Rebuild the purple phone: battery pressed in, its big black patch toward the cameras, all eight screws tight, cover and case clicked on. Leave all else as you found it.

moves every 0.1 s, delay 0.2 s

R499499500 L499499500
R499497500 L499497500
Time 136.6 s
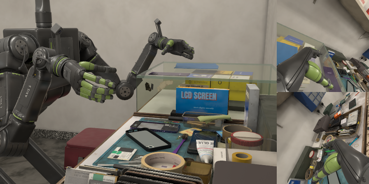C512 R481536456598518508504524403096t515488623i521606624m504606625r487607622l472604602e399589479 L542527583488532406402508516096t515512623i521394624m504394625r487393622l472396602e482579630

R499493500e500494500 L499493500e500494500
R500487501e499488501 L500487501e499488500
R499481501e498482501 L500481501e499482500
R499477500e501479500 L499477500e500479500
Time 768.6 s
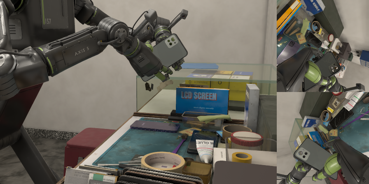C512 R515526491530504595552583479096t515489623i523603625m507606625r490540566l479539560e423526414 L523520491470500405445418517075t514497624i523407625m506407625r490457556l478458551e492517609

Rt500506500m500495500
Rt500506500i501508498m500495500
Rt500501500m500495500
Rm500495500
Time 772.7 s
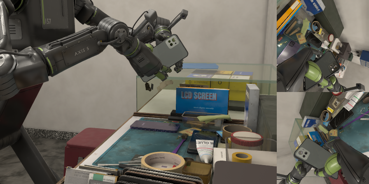C512 R515526490530504595552583479076t515504625i523596627m506593625r490543555l478542551e423526414 L523520491470500405445418517096t515512623i523397625m506395625r490460566l479461560e492517609

L507499524
Rt502522499 L507499525
L505499522
L503499515
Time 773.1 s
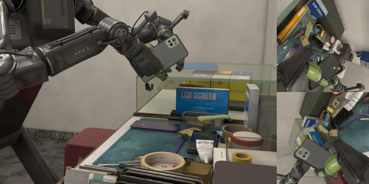C512 R515526490530504595552583479076t515504625i523596627m506593625r490543555l478542551e423526414 L526520500470500404445418517096t515512623i523397625m506395625r490460566l479461560e489515615

L501499508
hold
hold
hold
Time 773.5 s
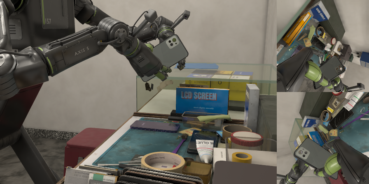C512 R515526490530505595552583479076t516503625i523596627m506593625r490543555l478542551e423526414 L527520505470500405445418517096t515512623i523397625m506395625r490460566l479461560e487513619

L499499500
L499499501500500499500
L501498508502501495500
Rt499522499 L503496518505502488500
L505494532510504477500
R499499500 L507492544514506469500
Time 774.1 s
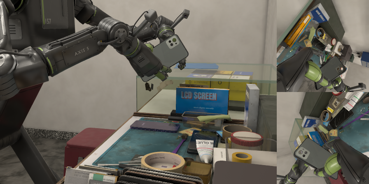C512 R515526490530504595552583479076t516503625i523596627m506593625r490543555l478542551e423526414 L528520508470504405441421516096t515512623i523397625m506395625r490460566l479461560e487513620

R499499500499500501500 L508491551515507464500
R498501500497501502500 L507491554516507461500
R497507502493503505500 L506492552516507462500
R497513504487504508500 L505493547515506465500
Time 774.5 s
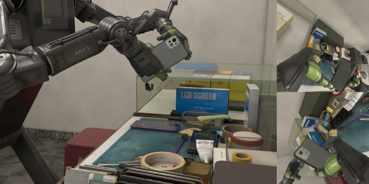C512 R515526490530506595551583478076t515504625i523596627m506593625r490543555l478542551e423525414 L532518527471536411412454510096t515512623i523397625m506395625r490460566l479461560e481503633

R497518506481506512500 L504495535511505474500
R497523507477508515500e534490511 L502496522507503483500
R497526507475509517500 L501498510504501492500
R497526508474509517500 L500499503
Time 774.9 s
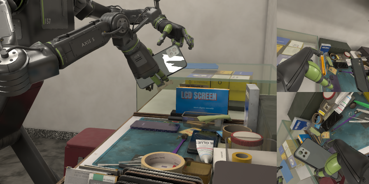C512 R514536493535536587534581453076t515504625i523596627m506593625r490543555l478542551e433523417 L535517546489563423401498512096t515512623i523397625m506395625r490460566l479461560e468487646

R496526509474509517500 L499499500500500500500
R496526509475509516500
R497527509474509516500
R497528509474509517500
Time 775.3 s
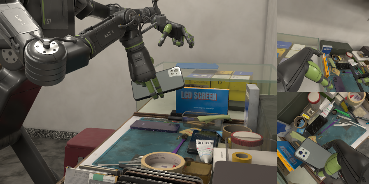C512 R513549495531573561507562422076t515504625i523596627m506593625r490543555l478542551e450520430 L535517548490564424401500513096t515512623i523397625m506395625r490460566l479461560e467486646

R497528510475509517500e533487547
R497528510475509517500e533479548
R498528509476508515500e529476550
R497528508478507514500e522480553
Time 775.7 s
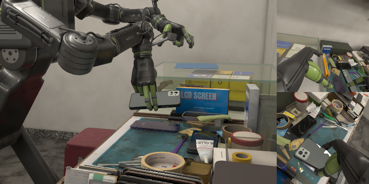C512 R512561498518594530486533406076t515504625i523596627m506593625r490543555l478542551e461517445 L535517548490564424401500513096t515512623i523397625m506395625r490460566l479461560e467486646

R497525505484506510500e510490543
R496522502491504506500
R495517501 L498498498
R496510500499500500500
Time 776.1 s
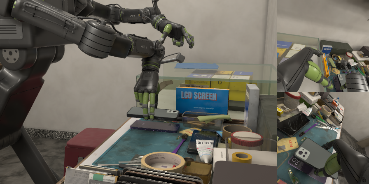C512 R510573501501600501474501403076t515504625i523596627m506593625r490543555l478542551e470509465 L535517548490564424401500513096t515512623i523397625m506395625r490460566l479461560e467487646

R498505499
hold
R499499500
hold
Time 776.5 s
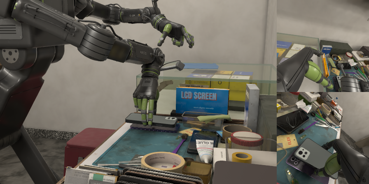C512 R509577501500600499473499404076t515504625i523596627m506593625r490543555l478542551e470511469 L535517547490564424401500513096t515512623i523397625m506395625r490460566l479461560e467487646

hold
hold
L498499498
R499498498
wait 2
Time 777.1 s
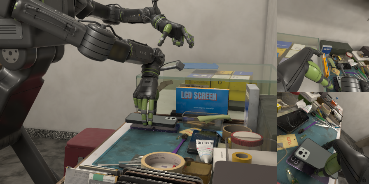C512 R509577501500600499473499404076t515504625i523596627m506593625r490543555l478542551e470511469 L535517547490564424401500513096t515512623i523397625m506395625r490460566l479461560e467487646

hold
R501501503
R503503507499501499500
R505505510499501498500
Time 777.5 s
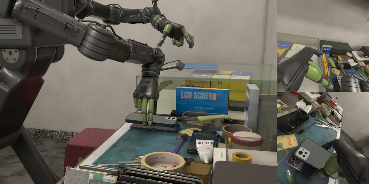C512 R510577501500600499473499404076t515504625i523596627m506593625r490543555l478542551e470511470 L535517547490564424401500513096t515512623i523397625m506395625r490460566l479461560e467487646

R506506511499501497500
R504506507
R501505503
hold
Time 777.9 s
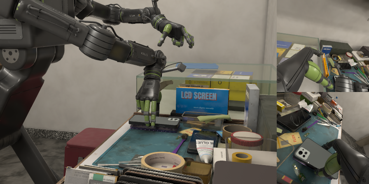C512 R512580505503600498472499404076t515504625i523596627m506593625r490543555l478542551e469512476 L535517547490564424401500513096t515512623i523397625m506395625r490460566l479461560e467487646

hold
R499499499
hold
hold
hold
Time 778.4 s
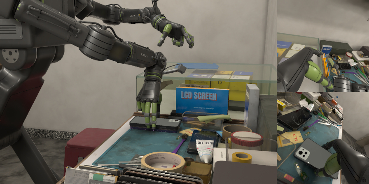C512 R513581505503600498472499404076t515504625i523596627m506593625r490543555l478542551e469512478 L535517547490564424401500513096t515512623i523397625m506395625r490460566l479461560e467487646

R499501500
hold
R498501499
R498501499
R499501499
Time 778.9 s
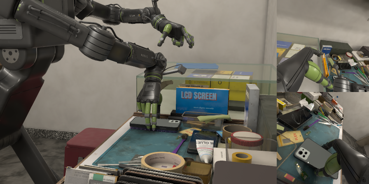C512 R513582505503600498472499404076t515504625i523596627m506593625r490543555l478542551e469512478 L535517547490564424401500513096t515512623i523397625m506395625r490460566l479461560e467487646

R499501499
hold
R499501499
R499500499
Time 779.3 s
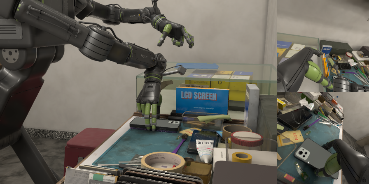C512 R512583505503600498472499404076t515504625i523596627m506593625r490543555l478542551e469513479 L535517547490564424401500513096t515512623i523397625m506395625r490460566l479461560e467487646

hold
hold
hold
hold
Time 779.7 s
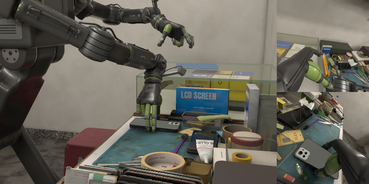C512 R512583505503600498472499404076t515504625i523596627m506593625r490543555l478542551e469513479 L535517547490564424401500513096t515512623i523397625m506395625r490460566l479461560e467487646

hold
hold
hold
hold
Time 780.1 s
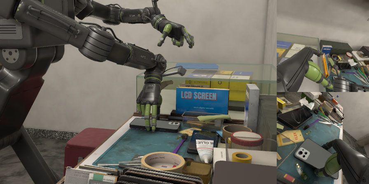C512 R512583505503600498472499404076t515504625i523596627m506593625r490543555l478542551e469513479 L535517547490564424401500513096t515512623i523397625m506395625r490460566l479461560e467487646

hold
hold
Rt501522499i500496501
hold
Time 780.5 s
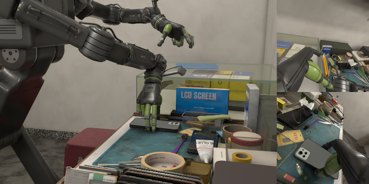C512 R513583505503600498472499404076t515504625i523596627m506593625r490543555l478542551e469513479 L535517547490564424401500513096t515512623i523397625m506395625r490460566l479461560e467487646

hold
hold
hold
hold
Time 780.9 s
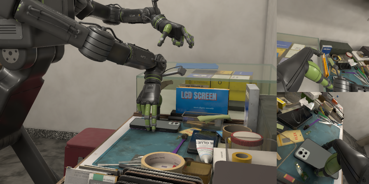C512 R512583505503600498472499404076t515504625i523596627m506593625r490543555l478542551e469513479 L535517547490564424401500513096t515512623i523397625m506395625r490460566l479461560e467487646

hold
hold
hold
hold
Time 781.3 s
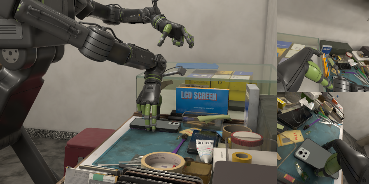C512 R512583505503600498472499404076t515504625i523596627m506593625r490543555l478542551e469513479 L535517547490564424401500513096t515512623i523397625m506395625r490460566l479461560e467487646

hold
hold
hold
Rt501517500i500497501m500489500
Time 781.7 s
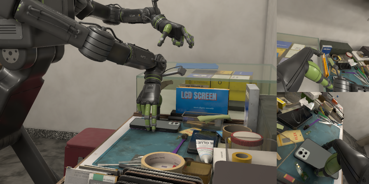C512 R512583505503600498472499404076t515504625i523596627m506593625r490543555l478542551e469513479 L535517547490564424401500513096t515512623i523397625m506395625r490460566l479461560e467487646

R499500500t500506500i500499500m500496500
Rt500499500i500501500m500501500
Rt500497500i500502500m500503500
R499499499500500500500t500496500m500505500
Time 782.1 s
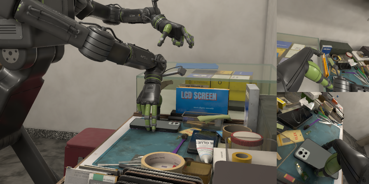C512 R513584505503600498472499404078t515502624i523596627m506594625r490543555l478542551e468513479 L535517547490564424401500513096t515512623i523397625m506395625r490460566l479461560e467487646

Rt500491500i500505499m500506500r500498504l501498503
R498496499t500493500i500506498m500504500l500499503
R498492499r500498507l500499504
R499489499i500501500r500500504l500499502
